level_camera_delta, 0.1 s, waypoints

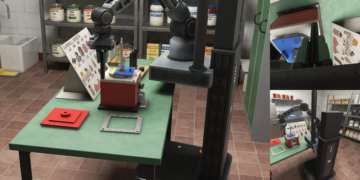R -134 482 1579, 0 100 0, -98 0 18, 16. Base. Camera 718, 1 37 93, 100 -2 0

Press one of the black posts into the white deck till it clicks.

R500499500500500500511 B500500500
